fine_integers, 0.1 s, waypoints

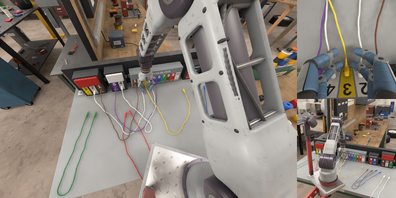R 699 360 50, -2 -1 -100, -45 89 0, 33, tips 19 -25 146, 18 24 147, -18 18 147, -18 -17 147. Base. Head 16 55. Camera 243 210 594, 55 16 -82, 28 -96 0
69916,35963,5034,7273,-30301,121,3277,1873,-2451,14627,1842,2426,14671,-1842,1793,14660,-1842,-1663,14680,0,0,0,2819,9624

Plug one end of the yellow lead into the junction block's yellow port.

69559,35773,4918,7273,-30292,125,3295,1875,-2378,14674,1842,2461,14680,-1842,1875,14595,-1842,-1713,14611,6,40,0,2784,9601
